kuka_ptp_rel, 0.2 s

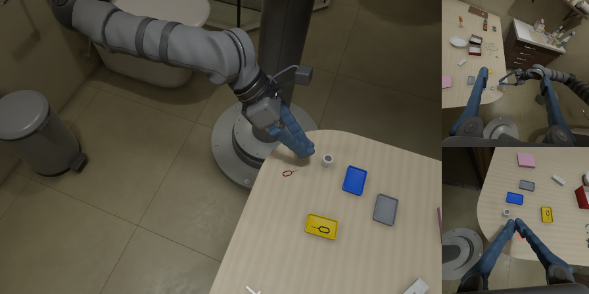R joints 43 49 -60 117 -138 61 -37, 518 -87 70, 38 57 -73, 92 -26 28, 0. L joints 72 49 -44 141 -129 82 30, 432 39 404, 50 -71 -50, -68 -67 28, 124. Camera 834 -275 662, -50 3 -86, 12 99 -3

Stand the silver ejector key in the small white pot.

R: PTP_REL {A1 -0.55, A2 -2.82, A3 1.03, A4 0.33, A5 -4.27, A6 4.95, A7 10.19}
